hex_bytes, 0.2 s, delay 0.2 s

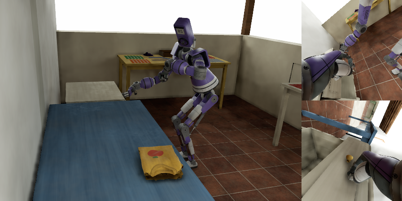R -254 850 2559, -92 31 -26, 27 1 -96, 0, tips 15 42 124, 21 51 126, 4 49 124, -12 48 120. L 145 626 2308, 0 100 -1, 44 -1 -90, 0, tips 33 -78 94, 29 -110 121, 6 -40 64, -10 -38 59. Base. Camera 1560, 1 32 95, 100 -5 0

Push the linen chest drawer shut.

7F97F683C800800800FFF800800800800800800800800800800800800800800800800800800FFF800800800800800800800800800800800800800800800
